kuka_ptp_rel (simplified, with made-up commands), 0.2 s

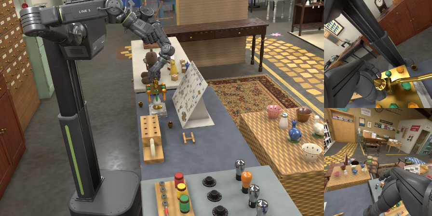R joints 4 113 9 111 101 -49 64, 502 -360 623, 21 44 -87, 90 -44 0, 53, tips 12 -5 104, 12 84 105, 5 37 62, -8 34 55, -18 33 50. L joints 82 49 -121 97 121 -62 -113, 369 209 224, 0 0 -100, 79 61 0, 34, tips 12 -16 105, 20 -63 105, 5 -63 105, -8 -34 55, -18 -33 50. Torso joints 921. Base. Camera 762 -1557 961, -18 87 -46, 98 17 -7

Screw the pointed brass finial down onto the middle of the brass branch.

R: GRIP(52.7)
L: PTP_REL {A1 0.70, A2 3.01, A3 -0.86, A4 2.46, A5 0.99, A6 5.79, A7 6.46}
L: GRIP(34.5)
